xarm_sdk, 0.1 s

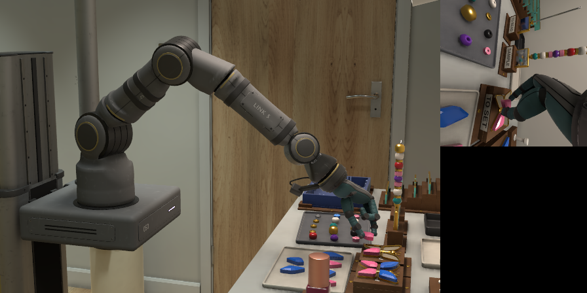R 650 -3 63, 36 -38 -85, 73 69 0, 10, tips 13 22 105, 13 53 106, 6 37 56. Base. Camera 717 -1261 466, -28 94 -18, 96 29 0
arm.set_servo_cartesian([650.2, -2.6, 63.2, -179.9, 31.9, 133.5])
arm.set_gripper_position(109)
arm.move_thumb(12.7, 22.1, 105.0)
arm.move_index(12.8, 53.0, 106.0)
arm.move_middle(5.5, 37.1, 55.9)
base.move(0.0, 0.0, 0.0)

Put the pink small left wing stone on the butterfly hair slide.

arm.set_servo_cartesian([663.5, -2.0, 57.1, -179.6, 32.8, 132.0])
arm.set_gripper_position(0)
arm.move_thumb(13.0, 29.4, 103.5)
arm.move_index(13.8, 45.7, 104.1)
arm.move_middle(5.5, 37.1, 55.8)
base.move(-0.1, 0.0, 0.0)
